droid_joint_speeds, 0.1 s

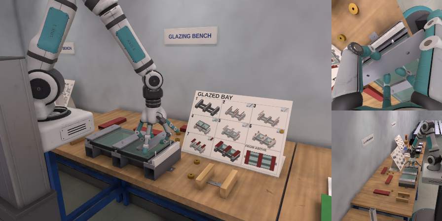R joints 44 16 134 0 30 -134, 328 -257 116, 0 0 -100, 0 100 0, 46, tips 0 -34 134, 111 -36 131, 17 24 133, -17 24 133, -113 -37 129. Torso joints 753. Base. Camera -368 -769 512, 80 52 -30, 54 -84 -2

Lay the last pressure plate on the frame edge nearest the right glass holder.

[0.04, 0.19, -0.18, -0.07, -0.05, 0.02, 0.80, 0.000, 0.000, 0.000, 0.000, 0.000, 0.000, 0.000, 0.000, 0.000, 0.000, 0.000, 0.000, 0.000, 0.000, 0.000, 0.000, 0.000, 0.000, 0.00]
